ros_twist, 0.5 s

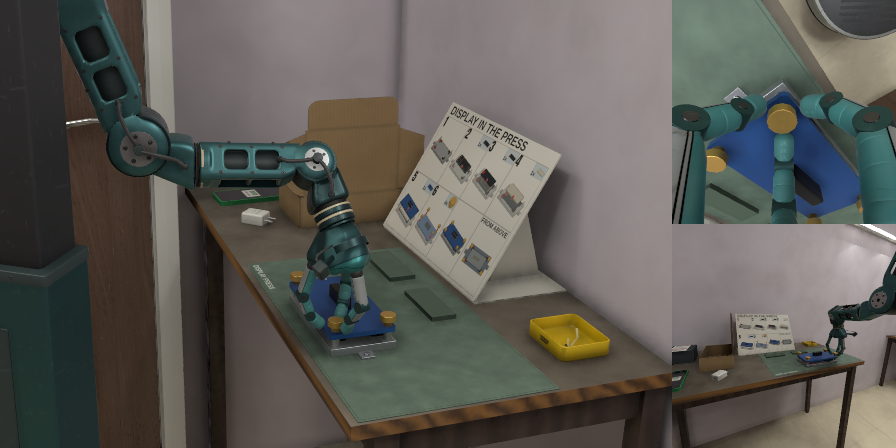R 214 -377 61, 2 4 -100, 53 85 4, 33, tips 0 -25 152, 21 12 152, -21 12 153. Base. Camera -1162 -755 731, 91 25 -34, 27 -96 2

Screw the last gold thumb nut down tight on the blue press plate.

twist: {linear: {x: 0.000, y: -0.002, z: 0.000}, angular: {x: -0.01, y: 0.00, z: 1.24}}
gripper: {position: 0.033}
thumb: {thumb_x: 0.000, thumb_y: 0.000, thumb_z: 0.000}
index: {index_x: 0.000, index_y: 0.000, index_z: 0.000}
middle: {middle_x: 0.000, middle_y: 0.000, middle_z: 0.000}
cmd_vel: {linear: {x: 0.000, y: 0.000}, angular: {z: 0.000}}
